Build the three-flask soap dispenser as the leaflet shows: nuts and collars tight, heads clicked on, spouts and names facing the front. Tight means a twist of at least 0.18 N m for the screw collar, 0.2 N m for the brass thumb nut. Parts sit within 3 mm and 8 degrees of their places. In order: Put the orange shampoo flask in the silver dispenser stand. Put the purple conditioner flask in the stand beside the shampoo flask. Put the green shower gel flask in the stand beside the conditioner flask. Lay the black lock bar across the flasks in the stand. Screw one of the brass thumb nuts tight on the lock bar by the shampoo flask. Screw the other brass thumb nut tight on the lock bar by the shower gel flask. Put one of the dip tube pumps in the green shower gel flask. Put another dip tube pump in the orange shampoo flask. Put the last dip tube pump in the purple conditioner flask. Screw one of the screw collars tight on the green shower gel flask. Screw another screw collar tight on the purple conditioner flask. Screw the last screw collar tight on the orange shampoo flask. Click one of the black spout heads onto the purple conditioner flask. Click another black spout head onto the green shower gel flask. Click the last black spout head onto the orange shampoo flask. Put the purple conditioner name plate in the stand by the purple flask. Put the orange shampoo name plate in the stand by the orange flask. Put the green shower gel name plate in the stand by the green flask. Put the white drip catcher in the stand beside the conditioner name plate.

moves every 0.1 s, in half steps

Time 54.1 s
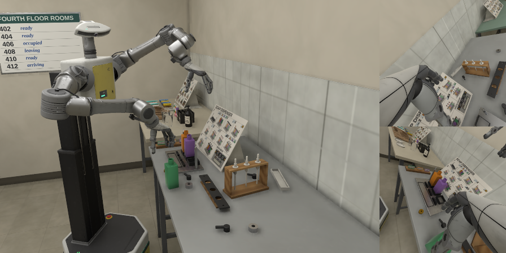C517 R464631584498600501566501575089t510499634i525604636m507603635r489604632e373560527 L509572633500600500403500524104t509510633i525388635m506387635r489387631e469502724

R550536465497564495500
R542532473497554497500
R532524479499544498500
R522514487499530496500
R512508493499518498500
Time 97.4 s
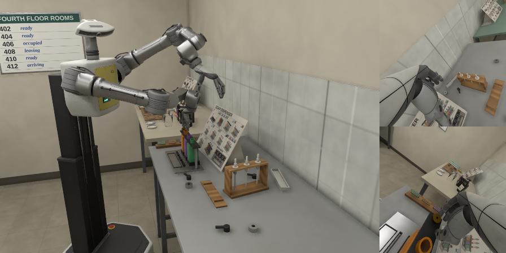C517 R493637685500600500475500597028t515529634i526574635m507572635r489543571e461574584 L521572602500600500403500524104t509510633i525388635m506387635r489387631e481502693

R495498528i498495499m500499500
R467498519i499499500m500501501
R450496504
R446496485
R450498475t501506499
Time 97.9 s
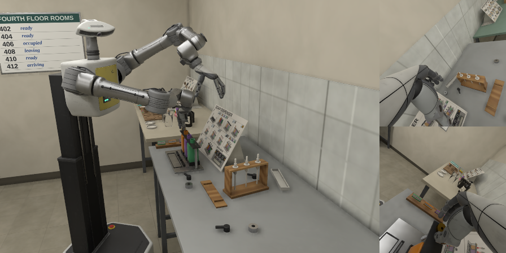C517 R484637686501600500475500597032t514525635i525572635m507573636r489543571e461573583 L521572602500600500403500524104t509510633i525388635m506387635r489387631e481502693

R474498471t501508499
R503500472t500503500
R529500482
R545500495t500499500
R551498509
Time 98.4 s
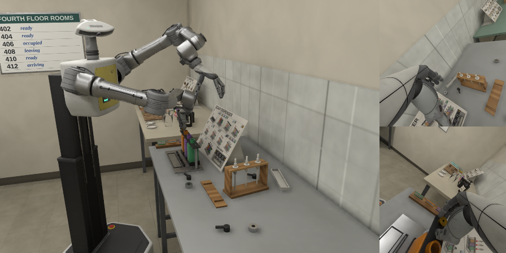C517 R489637683500600500475500597031t515529634i526576636m507577637r489543571e461573580 L521572602500600500403500524104t509510633i525388635m506387635r489387631e481502693

R537498517i500499500m499492498
R499500514m500497499
R469498507i500495499m500500499e501494496
R471496501i500497499m500501500
Ri500499500
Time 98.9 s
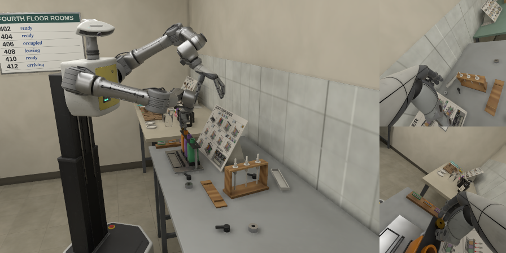C517 R488637685500600500475500597027t515529634i526572635m507572635r489543571e461572583 L522572602500600500403500524104t509510633i525388635m506387635r489387631e481501693

Ri500501500
hold
hold
hold
R498498501
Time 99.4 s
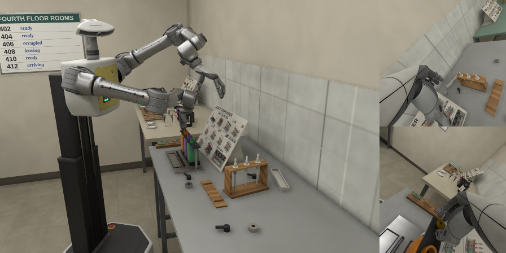C517 R488637685500600500475500597028t515529634i526573635m507573635r489543571e461572583 L522572602500600500403500524104t509510633i525388635m506387635r489387631e481502693

hold
hold
hold
R479500486
R465500475
R491500477
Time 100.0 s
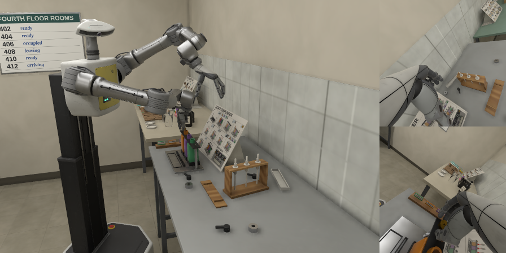C517 R486637684500600500475500597028t515528634i526573635m507573635r489543571e461573579 L522572603500600500403500524104t509510633i525388635m506387635r489387631e481502693

R528500488
R546500507m500496499
R546500522m500492498
R530498528
R502498527i499496500m500499500
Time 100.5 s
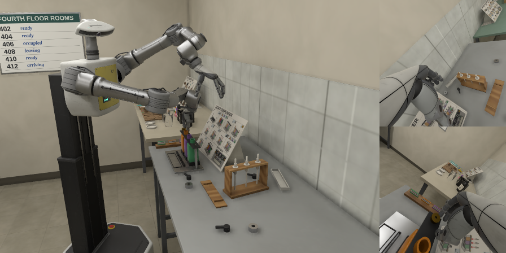C517 R493638686500600500475500597028t515528634i526573635m507572635r489543571e461573587 L522572602500600500403500524104t509510633i525388635m506387635r489387631e481502693

R470496519m500501500
R451496506e501498488
R447498489e499494469
R448498479e497500462
R468498471t502509499i500501499
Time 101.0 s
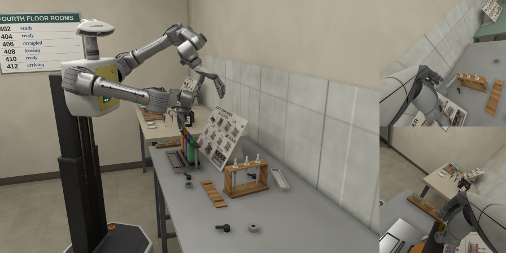C517 R485638687501600500475500597033t514523635i525572636m507573635r489543571e461572582 L521572602500600500403500524104t509510633i525388635m506387635r489387631e481501693

R497498470i500501500
R524500479t500501500
R541500492
R550500506
R547500520m499494499
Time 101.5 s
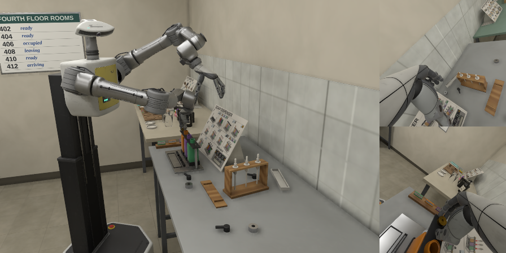C517 R489638683500600500475500597031t515529634i526577636m507575636r489543571e461573582 L521572602500600500403500524104t509510633i525388635m506387635r489387631e481502693

R528498528i499495499m499496499
R499498529m500499500
R470496519
R452496504i500501500m500501500e501496486
R447498489i500501500
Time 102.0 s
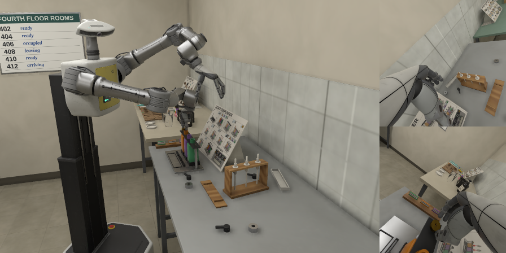C517 R489638688500600500476500597032t514524635i525572635m507572635r489543571e461572586 L522572602500600500403500524104t509510633i525388635m506387635r489387631e481502693

R448498479
R470498472t502509499
R497498472
R524500479t500501500
R542500490t500499500
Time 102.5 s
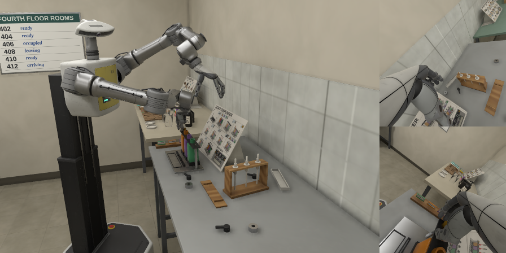C517 R485637682500600500475500597028t515530634i525573635m507575636r489543571e461572579 L521572602500600500403500524104t509510633i525388635m506387635r489387631e481502693

R548500506
R545500519m499493499
R526498527i499495499
R499498529i499495499m500499500
R472498520i500499500e501496511
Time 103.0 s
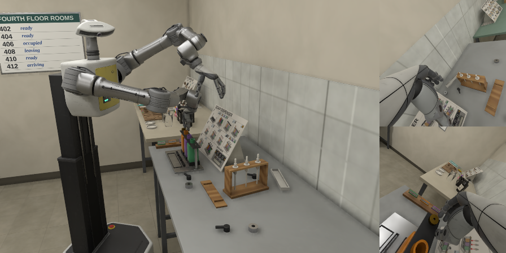C517 R493638687500600500475500597027t515529634i525572635m506572635r489543571e461573588 L522572602499600500403499524104t509510633i525388635m506387635r489387631e481502693

R453496507e501494488
R447496489
R448498479
R468498471t502509499
R495498470
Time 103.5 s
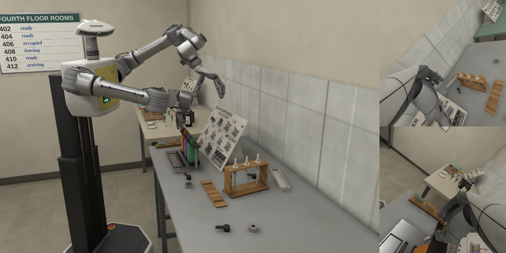C517 R483637685501600500475500597028t515528634i526572635m507572635r489543571e461572580 L521572602500600500403500524104t509510633i525388635m506387635r489387631e481502693

R524500479t500501500
R541500492
R550500506
R545500519t500499500
R526498527m500497499
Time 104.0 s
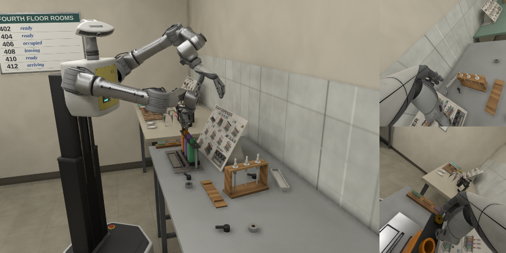C517 R492638684500600500475500597029t515529634i526576636m507573635r489543571e461572584 L521572603500600500403500524104t509510633i525388635m506387635r489387631e481502693

R501498529i499495499
R472498520i500499500e501496511
R452496504m500501500e501494488
R447496489i500501500e499498471
R448498479e497502462
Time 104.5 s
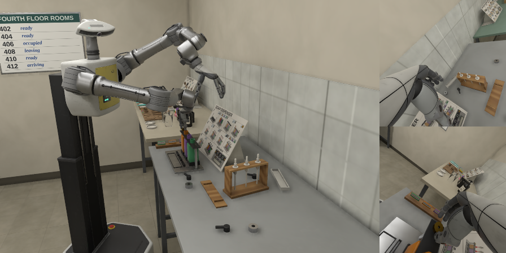C517 R486638687500600500475501597035t514522635i526572635m507573635r489543571e462571584 L522572602500600500403500524104t509510633i525388635m506387635r489387631e481501693

R469498474t502509499
R495498470
R524500477t500501500
R542500490
R549500508
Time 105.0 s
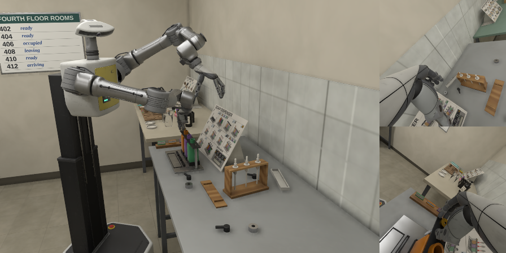C517 R487637682500600500475500597030t515530634i526573635m507579636r489543571e461571580 L521572602500600500403500524104t509510633i525388635m506387635r489387631e481502693

R541500518m499493499
R506498516i499495499
R471496509i499495499m500499500
R468496503i500499500
R484498500
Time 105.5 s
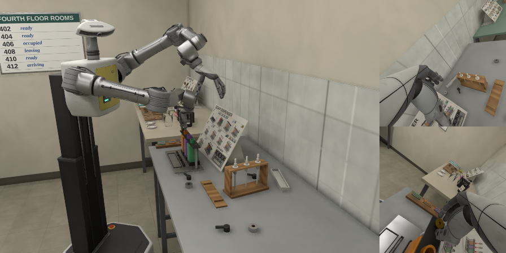C517 R488637685500600500476500597027t515529634i526572635m507572635r489543571e461572583 L522572602500600500403500524104t509510633i525388635m506387635r489387631e481502693

hold
hold
R479498486e498496481
R465498475e498494467
R489498477
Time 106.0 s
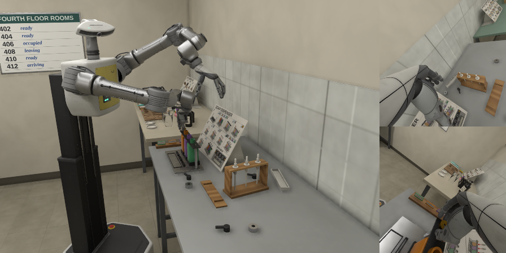C517 R485638684500600500475500597028t515529634i526573635m507573635r489543571e461571580 L522572603500600500403500524104t509510633i525388635m506387635r489387631e481502693

R528498488500500502500
R546500505500500502500
R547500520m499492498
R529500526
R503498530i499495499m500499500
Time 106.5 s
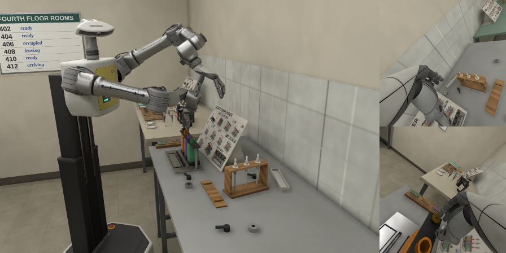C517 R493638686499600500475500597028t515529634i526573636m507572635r489543571e462572586 L522572602500600500403500524104t509510633i525388635m506387635r489387631e481502693

R470496519m500501500
R451496506i499500500
R447496489i500501500e499496471
R448498479e498496465
R470498472t502509499e498498467
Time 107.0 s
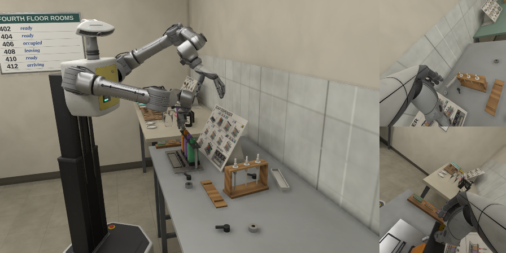C517 R483637686500600500475500597030t515526635i526573635m507573635r489543571e462570582 L521572602500600500403500524104t509510633i525388635m506387635r489387631e481501693

R497500470t501504499
R526498480t500501500
R543498492t500499500
R550500506
R545500519m500493498
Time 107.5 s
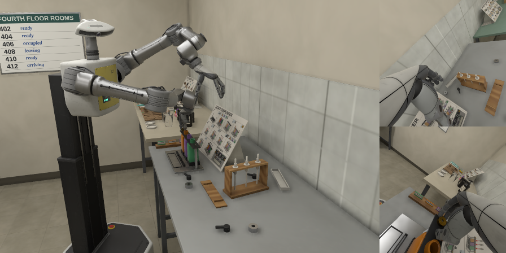C517 R489638683499600500475499597031t515529634i527577636m507576636r489543571e461571582 L521572602500600500403500524104t509510633i525388635m506387635r489387631e481502693

R524498527i499496499m500496499
R499498529i499494499m500499500
R472498520i500498500
R453496507
R447496489i500501500m500501500e499494469
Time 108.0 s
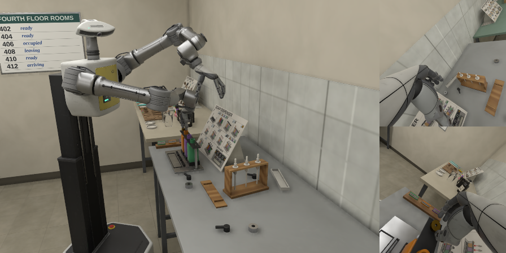C517 R489638688500600500475500597032t514524635i526572635m507572635r489543571e462571586 L522572602500600500403500524104t509510633i525388635m506387635r489387631e481502693

R446498478i500501500
R468498471t502509499
R497500470
R524500479t500501500
R544500490t500499500
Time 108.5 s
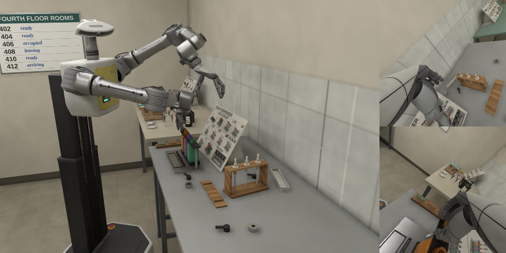C517 R483638682500600500475500597027t515530634i526573635m507573635r489543571e461570579 L521572602500600500403500524104t509510633i525388635m506387635r489387631e481502693

R550500506
R545498519m499493499
R526498527m500495499
R501498529i498495499m500499500
R472496520i499499500
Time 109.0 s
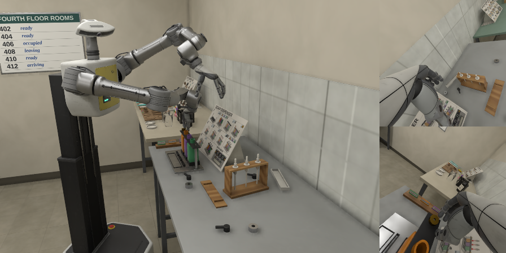C517 R493638687499600500475500597028t515529634i526573635m507572635r489543571e462571588 L522572602499600500403499524104t509510633i525388635m506387635r489387631e481502693

R451496506e501494488
R447498489e498494467
R446500478e497498462
R468498471t502509499
R495498470
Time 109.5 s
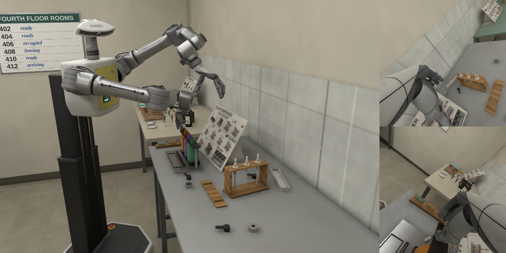C517 R482638685500600500475500597029t515527634i525573635m507572635r489543571e462569580 L521572602500600500403500524104t509510633i525388635m506387635r489387631e481501693

R524500477t500501500
R544500490
R551498509
R547500520m499492498
R528498528i499496499
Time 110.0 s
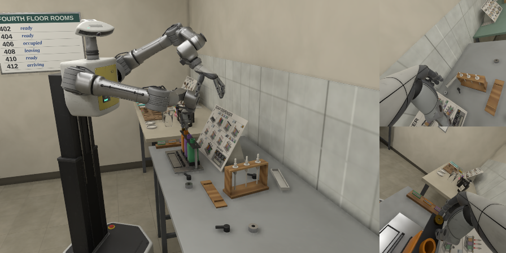C517 R490638684499600500475500597030t515529634i526577636m507574636r489543571e462570584 L521572602500600500403500524104t509510633i525388635m506387635r489387631e481502693

R499498529i500495499m500499500
R470496519i500499500
R452496504m500501500e501494486
R447498489
R448498479
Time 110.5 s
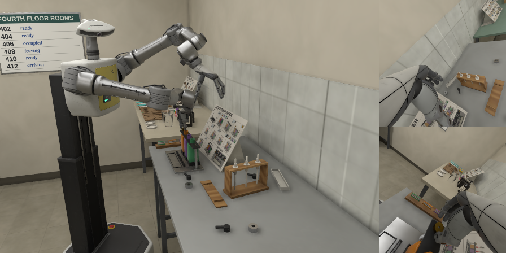C517 R486638687500600500475500597035t514521635i525572635m507572635r489543571e462569584 L522572602500600500403500524104t509510633i525388635m506387635r489387631e481502693

R468498471t502509499
R495498470
R524500479t500501500
R544500490t500499500
R551500509
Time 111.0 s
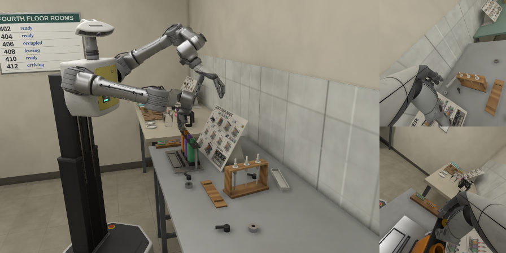C517 R485638682500600500475500597029t515530634i525572635m508577636r489543571e462570580 L521572602500600500403500524104t509510633i525388635m506387635r489387631e481502693

R543500519m499492498
R508498516
R471498509i499495499m500499500e500494498
R467496502i500499499e500490490
Ri501500500e500498498
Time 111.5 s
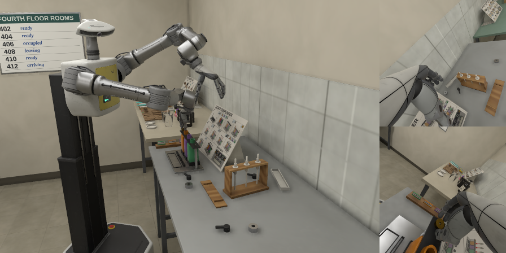C517 R488638685499600500475500597027t515529634i525572635m507572635r489543571e462569584 L522572602499600500403499524104t509510633i525388635m506387635r489387631e481502693

Ri500501500m500501500
hold
Rt500501500i500499500m500499500
R500500500t501505500i500496500m500495500
R500502500
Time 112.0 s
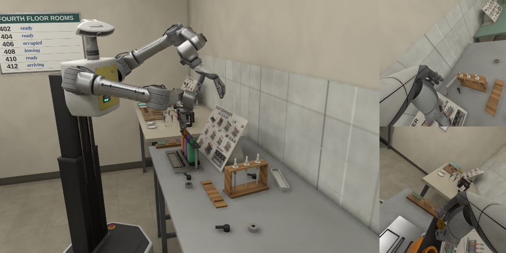C517 R488638685500600500475500597026t515529634i526571635m507571635r489543571e462569584 L522572602500600500403500524104t509510633i525388635m506387635r489387631e481502693

Rt500499500i500496500m500495500
Ri500496500m500495500
Ri500496500m500495500
R498498501500502500500i500496500m500495500
R498498500500514500500t501507499i500498499m500497499
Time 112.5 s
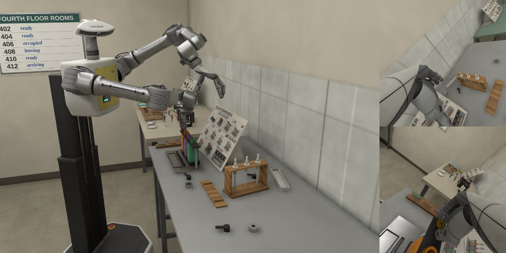C517 R488638686499600500476500597021t515528634i526566635m507564636r489543571e462569584 L521572602500600500403500524104t509510633i525388635m506387635r489387631e481502693

R499498498500528498500t502520494i499493497m499493496r500500497
R499498498500534498500t503532489i498488495m499488493
R497498497500534500500t504537485i497484494m499485492r500500497
R496498501500536500500t504535485i497483493r500500497
R494498501500536500500t504535486i496481493m499485493r500500497
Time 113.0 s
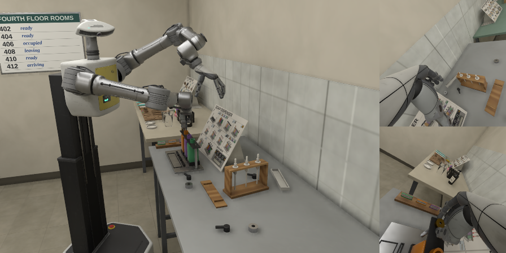C517 R489638685500600500505501600015t516532634i526566635m506562634r489543568e462569579 L522572602500600500403500524104t509510633i525388635m506387635r489387631e481502693

R494498501500534498500t504535485r500500497
R493498502500534498500t504535485r500501497
R493498502500536500500t504536484r500501497
R495498503500536500500t504536484i497481492m501487493r500501497e491530496
R495498503500536500500t503536484r500501497
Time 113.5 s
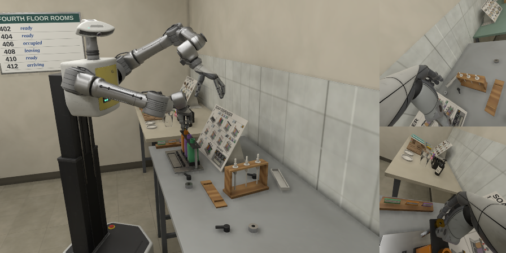C517 R489638685500600500536501593015t516532634i526565635m506561634r489545563e460576577 L521572602500600500403500524104t509510633i525388635m506387635r489387631e481502693

R495498503500536498500t503536484
R493498502500536498500t503536484r500501499
R493498504500534500500t503536484r500502499
R493498504502522500500t503536485
R493498504500510500500t503536485m498486493
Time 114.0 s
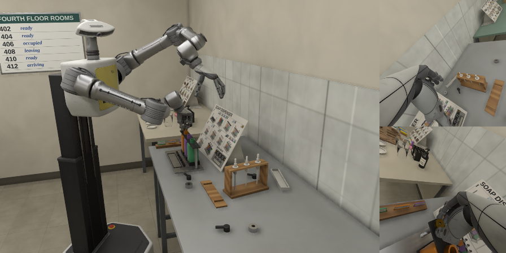C517 R489638685500600500560500580016t515531634i527565635m508562634r489547560e457584577 L521572602500600500403500524104t509510633i525388635m506387635r489387631e481502693

Rt503536484
R495498505t504536484
R498498501500500500500t504536484
Rt504537484
Rt504536485
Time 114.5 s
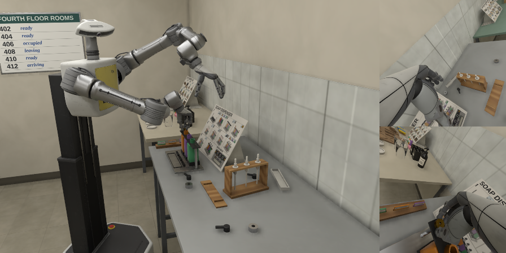C517 R489638685500600500561500580016t515532634i527565635m507562634r489547560e457584577 L521572602500600500403500524104t509510633i525388635m506387635r489387631e481502693

Rt503536485
R498498500500500500500t504536485
Rt504536484
Rt503536484
Rt503536484
Rt503535486i495482493m499487494
Rt501517495i497491497m500493497
Rt500499500i500499500m501500500
Ri501500500m500501500
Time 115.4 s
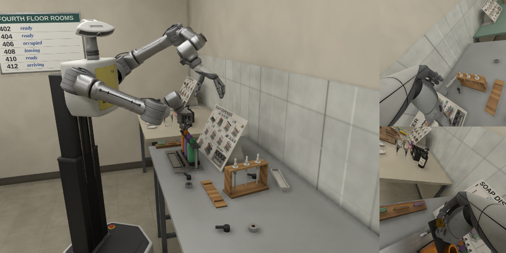C517 R489638685500600500560500580017t515531634i527566635m507563635r489547560e457583577 L521572602500600500403500524104t509510633i525388635m506387635r489387631e481502693

Ri501501500
Rt500501500m499501500
Rt500500499i500502500
Rt499496499i499505499m500506499r500499501
Rt499494500i499508500m500510500r500498505
Rt499496500i499506500
